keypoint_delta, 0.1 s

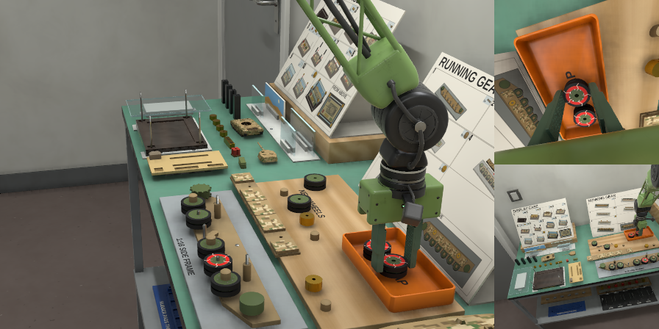R 222 551 920, 0 100 0, -97 0 -25, 42. Base. Camera 580, 0 39 92, 100 0 0

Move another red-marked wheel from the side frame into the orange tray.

R499504500491501498510501502 B500500500
